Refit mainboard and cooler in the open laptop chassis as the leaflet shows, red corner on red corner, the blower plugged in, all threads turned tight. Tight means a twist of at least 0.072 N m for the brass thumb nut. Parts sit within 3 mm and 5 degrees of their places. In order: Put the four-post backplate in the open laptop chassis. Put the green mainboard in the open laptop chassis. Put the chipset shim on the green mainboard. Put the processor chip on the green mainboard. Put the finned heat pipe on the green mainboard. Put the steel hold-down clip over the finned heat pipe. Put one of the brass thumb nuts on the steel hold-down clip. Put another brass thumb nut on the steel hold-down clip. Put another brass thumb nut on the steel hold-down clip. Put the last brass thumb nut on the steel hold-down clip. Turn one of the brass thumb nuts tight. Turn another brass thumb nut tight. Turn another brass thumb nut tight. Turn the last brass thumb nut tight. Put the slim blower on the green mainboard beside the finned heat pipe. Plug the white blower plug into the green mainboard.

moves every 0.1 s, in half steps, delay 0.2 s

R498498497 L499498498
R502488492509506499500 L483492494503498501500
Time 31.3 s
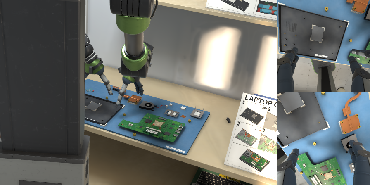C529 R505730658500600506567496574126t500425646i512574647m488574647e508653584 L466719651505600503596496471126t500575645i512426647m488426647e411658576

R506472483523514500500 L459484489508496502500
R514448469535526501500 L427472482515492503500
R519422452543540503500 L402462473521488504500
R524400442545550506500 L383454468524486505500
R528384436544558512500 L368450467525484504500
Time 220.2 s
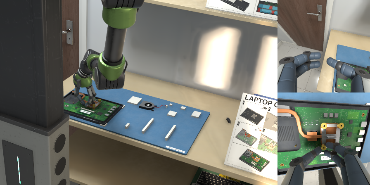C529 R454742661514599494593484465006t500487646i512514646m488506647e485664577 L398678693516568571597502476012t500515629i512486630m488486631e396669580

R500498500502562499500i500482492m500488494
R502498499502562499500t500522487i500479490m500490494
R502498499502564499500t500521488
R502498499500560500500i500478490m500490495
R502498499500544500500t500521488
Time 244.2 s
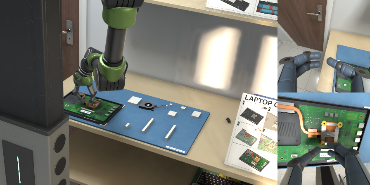C529 R455739659514599497596486477014t500484645i512515646m488516646e486665575 L398678693516568571597502476012t500515629i512486630m488486631e396669580

R528488492494374510500
R529494494493366508500
R528498492492364506500
R527500491494372505500
R524502490496386505500
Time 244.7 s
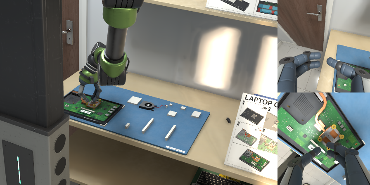C529 R460736658507600504582493556014t500484645i512515646m488516646e487662582 L398678693516568571597502476012t500515629i512486630m488486631e396669580

R518508491499412503500
R512512494501440502500
R506512495501466502500
hold
hold
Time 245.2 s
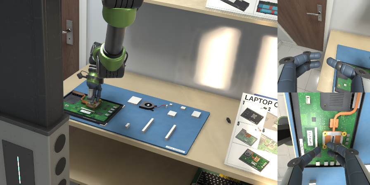C529 R464737657501600505527495596014t500484645i512516646m488516646e485659589 L398678693516568571597502476012t500515629i512486630m488486631e396669580

hold
hold
R501504497t500501500i500499500
R502512499501500497500t500507498i500495499m500495499
R504516498t500502500i500499500m500499500
R502516499t500507497i500494498m500494498
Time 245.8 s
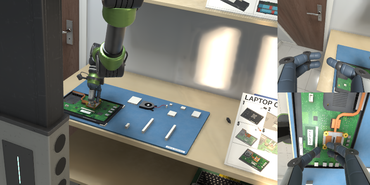C529 R464738657500600505524495597014t500484645i512515646m488516646e485658590 L398678693516568571597502476012t500515629i512486630m488486631e396669580

R503512496t500499500i500500501m500500501
Rt500504499i500496499m500497499
Rt500496502i500502501m500502501
R502500499t500495503
Rm500502501
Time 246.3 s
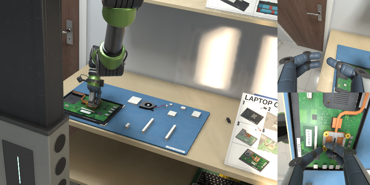C529 R464741657502600505523495597005t500489644i512511646m488512646e484658591 L398678693516568571597502476012t500515629i512486630m488486631e396669580

hold
Rt500500499
R501498497500502500500t500507499i500496500m500496500
R500498496500506500500
R500498496500510500500t500505500m500496500
R500498496501512502500t500499500i500501500m500496500
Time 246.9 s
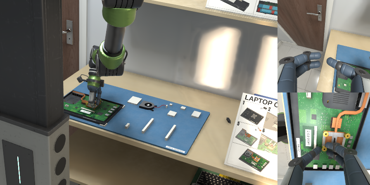C529 R464741657502600505524495597010t500486646i512512646m488513646e484658591 L398678693516568571597502476012t500515629i512486630m488486631e396669580

R499500498501534502500i500501500m500495500
R499500498500574500500m500495500
R498500501500610500500t500502499i500499500m500499499
R498498501500630500500t500506498i500497499m500498498
R497498499501638502500
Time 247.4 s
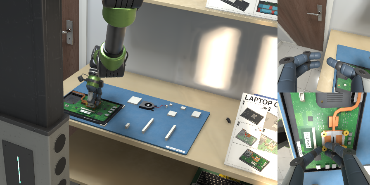C529 R464741657502600505542495590006t500487646i512511647m488508647e486659589 L398678693516568571597502476012t500515629i512486630m488486631e396669580

R498498501501640502500m500498499
R501498502501640502500
R501498502500638500500i500498499m500498499
R502498504500638500500t500505498m500497499
R504498503502640499500t500506498i500497499
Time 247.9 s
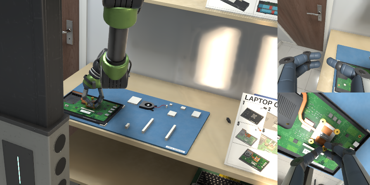C529 R464741658506600500599494515003t500489645i512510646m488508646e489664577 L398678693516568571597502476012t500515629i512486630m488486631e396669580

R504498503503636501500m500496499
R503498501504630500500t500507497i500497499
R503498501504614500500
R503498501503576501500
Rt500506498
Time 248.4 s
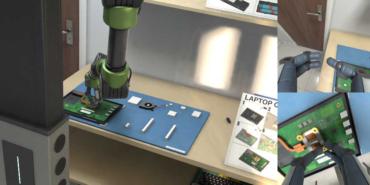C529 R464741658504600495566494425002t500489645i512509646m488507646e490668565 L397678693516568571597502476012t500515629i512486630m488486631e396669580

Rt500504499i500498500m500498499
Ri500498499m500497499
Rt500505498i500497498
Ri500496498m500496498
Rt500502499i500499500m500498499
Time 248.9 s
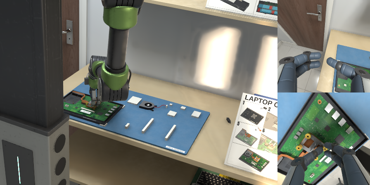C529 R464741659501600495538495408002t500490645i512510646m488508646e490668563 L398678693516568571597502476012t500515629i512486630m488486631e396669580

R503498496t500499500i500501501m500501500
Rt500498500i500502500m500502500
Rt500497500i500503500m500503500
R503500496499500498500t500497500i500503500m500503500
Rt500498500
Ri500501500m500502500
R500500496500498500500
R500498496500472500500
R500496496500434500500m500501500
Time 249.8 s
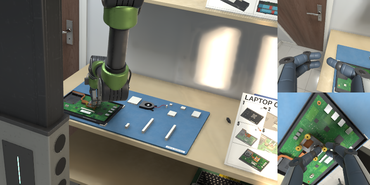C529 R464741659502600495538494408010t500486645i512513646m488512647e490668563 L398678693516568571597502476012t500515629i512486630m488486631e396669580

R498496496500400500500
R498494496501376502500
R498494496501364502500
R499494498501358502500
R499496498501356502500
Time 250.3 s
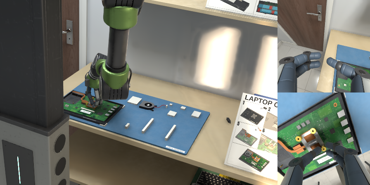C529 R464741658505600496576493435011t500485646i512513646m488513646e490668565 L398678693516568571597502476012t500515629i512486630m488486631e396669580

R499498498499356503500
R498498496499356503500
R500498496498356501500
R502500495498356501500
R502500495498356501500
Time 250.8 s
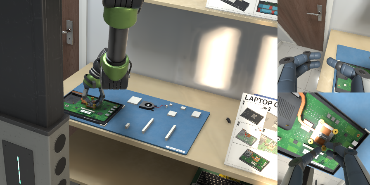C529 R464741658506600502594494533011t500485646i512513646m488513647e489664579 L398678693516568571597502476012t500515629i512486630m488486631e396669580

R502502495498374501500
R500500496498418501500
R500500496497460499500
hold
hold
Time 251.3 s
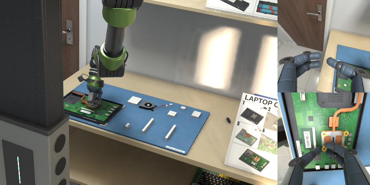C529 R464741658501600505529494596011t500485645i512513646m488513647e485658591 L398678693516568571597502476012t500515629i512486630m488486631e396669580

R501498497
Rt500503500i500498500m500498500
R501498497501504502500t500505500i500496500m500495500
R500498496503508501500t500505500i500496500
R500498496503510501500t500505500i500496500m500495500
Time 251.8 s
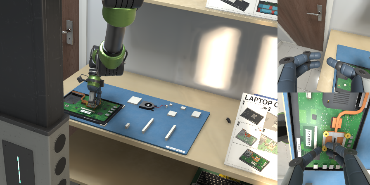C529 R464741657501600505523495597009t500487645i512513646m488512647e484657591 L398678693516568571597502476012t500515629i512486630m488486631e396669580

R501500497500514500500t500499500i500495500m500499500
R499500498500546500500t500502499i500499500m500498499
R498500501500586500500t500505498i500498499m500496498
R497500499500618500500t500507497m500495498
R498498501501634502500
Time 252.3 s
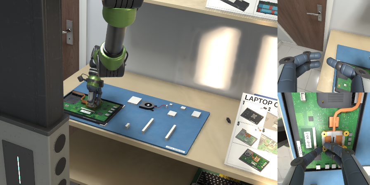C529 R464741657502600505540495592004t500489646i512509647m488510647e485658590 L398678693516568571597502476012t500515629i512486630m488486631e396669580

R498498501501638502500t500507497i500498499
R501498502501640502500t500507497i500497498m500495498
R501500502501640502500i500496498
R501500502501640502500
R504500503501640502500i500497499
